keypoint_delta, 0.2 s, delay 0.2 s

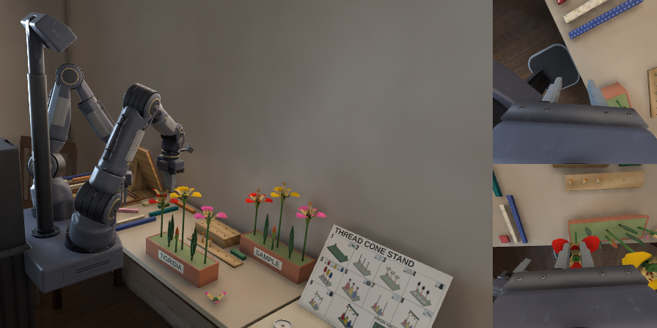R -247 650 1672, 0 100 0, 73 0 -68, 19. L -465 743 1720, -1 100 0, 97 1 24, 50. Base. Camera 925, 2 30 95, 100 -8 0

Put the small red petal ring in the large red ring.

R502509501504500497497500504 L500500500 B500500500
